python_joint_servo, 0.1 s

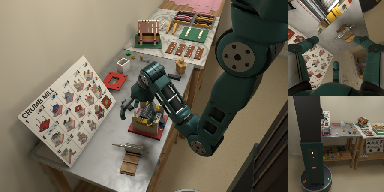R joints 19 -2 132 -15 -99 -134, 382 -90 1042, 17 23 -96, -42 90 14, 102, tips 0 -59 152, 52 30 152, -51 29 152. Torso joints 837. Base. Camera 130 437 1700, 28 -67 -69, -92 -38 0
arm.servo_j([0.331, -0.027, 2.309, -0.254, -1.726, -2.341])
arm.gripper.move(0.102)
arm.move_thumb(0.000, -0.059, 0.152)
arm.move_index(0.052, 0.030, 0.152)
arm.move_middle(-0.051, 0.029, 0.152)
torso.move(0.837)
base.move(0.000, 0.000, 0.000)

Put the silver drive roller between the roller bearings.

arm.servo_j([0.269, -0.062, 2.311, -0.225, -1.680, -2.412])
arm.move_thumb(0.000, -0.060, 0.152)
arm.move_index(0.051, 0.030, 0.152)
arm.move_middle(-0.051, 0.030, 0.152)
